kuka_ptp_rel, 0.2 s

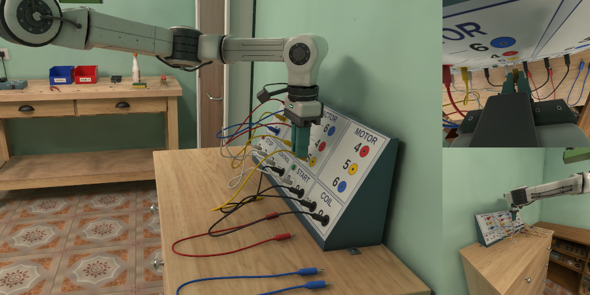R joints -31 77 83 73 -75 -92 -41, 899 -83 150, 3 0 -100, 0 -100 0, 11. Torso joints 592. Base. Camera 544 -863 451, 20 92 -33, 98 -21 1

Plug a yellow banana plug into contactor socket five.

PTP_REL {A1 1.06, A2 -0.15, A3 -0.19, A4 -2.51, A5 0.28, A6 0.53, A7 1.41}
GRIP(0.0)
